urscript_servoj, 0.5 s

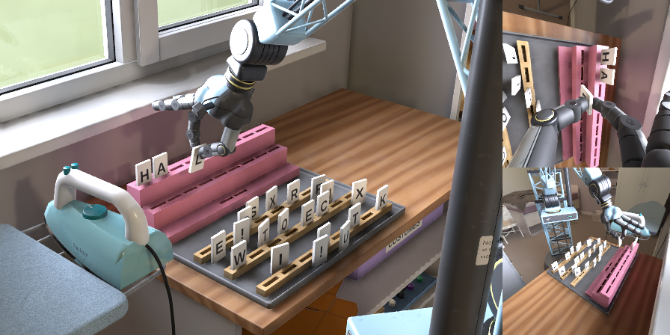R joints -9 31 18 101 4 24 -18, 758 352 186, 32 34 -88, 71 53 46, 1, tips 0 -8 175, 30 127 155, 0 17 179, -30 127 155. Torso joints 425. Camera -621 545 823, 88 -19 -44, -20 -98 2
servoj([-0.1609, 0.5343, 0.3176, 1.7651, 0.0651, 0.4150, -0.3078])
rq_move(253)
set_thumb([0.000, -0.008, 0.175])
set_index([0.030, 0.127, 0.155])
set_middle([0.000, 0.017, 0.179])
set_ring([-0.030, 0.127, 0.155])
set_torso([0.425])

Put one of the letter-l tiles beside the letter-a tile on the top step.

servoj([-0.2076, 0.6495, 0.2907, 1.5935, 0.0427, 0.4420, -0.2904])
rq_move(255)
set_thumb([0.000, 0.004, 0.169])
set_index([0.030, 0.127, 0.154])
set_middle([0.000, 0.003, 0.174])
set_ring([-0.030, 0.127, 0.154])
